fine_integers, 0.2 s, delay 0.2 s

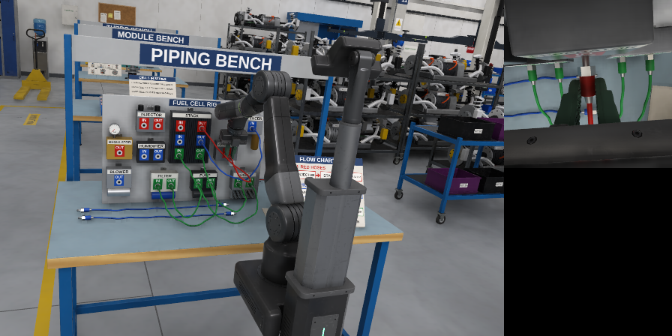R 675 11 238, 34 -1 -94, 0 -100 1, 15. Base. Camera -1044 588 753, 89 -35 -30, -34 -94 11
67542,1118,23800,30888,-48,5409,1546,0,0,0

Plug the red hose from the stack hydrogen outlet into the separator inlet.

68321,1099,23769,30837,-44,5619,33,-5,-4,1
